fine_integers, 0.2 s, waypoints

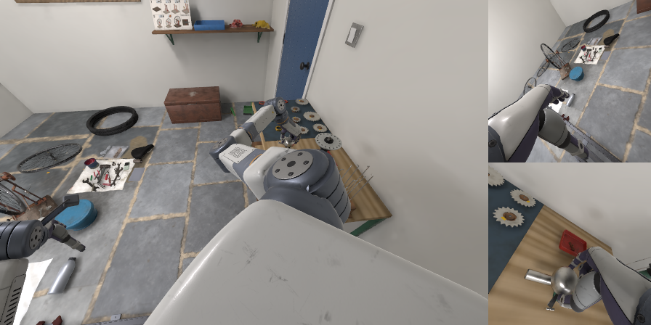R 190 -743 101, 0 1 -100, -93 -36 0, 33, tips 14 14 124, 16 80 125, 7 45 63, -10 43 56, -22 41 51. L 622 51 144, 0 0 -100, -100 0 0, 96, tips 15 12 123, 21 -106 124, 4 -106 125, -13 -107 122, -28 -104 102. Base. Head -61 49. Camera 87 -68 662, 32 -58 -75, -88 -48 0
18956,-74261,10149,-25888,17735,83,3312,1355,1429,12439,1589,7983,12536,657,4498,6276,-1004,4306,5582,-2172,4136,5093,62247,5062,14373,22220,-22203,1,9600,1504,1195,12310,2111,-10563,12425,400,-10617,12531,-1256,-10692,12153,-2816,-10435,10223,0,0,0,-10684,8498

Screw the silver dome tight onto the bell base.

19014,-74362,10042,-25870,17774,73,1800,2455,4029,11939,1689,5483,12036,658,4429,6321,-1043,4267,5572,-2103,4074,5142,62269,5012,14359,22216,-22207,-9,9600,1502,1195,12310,2112,-10563,12425,400,-10616,12531,-1257,-10692,12153,-2816,-10435,10224,-10,-10,-4,-10667,8499
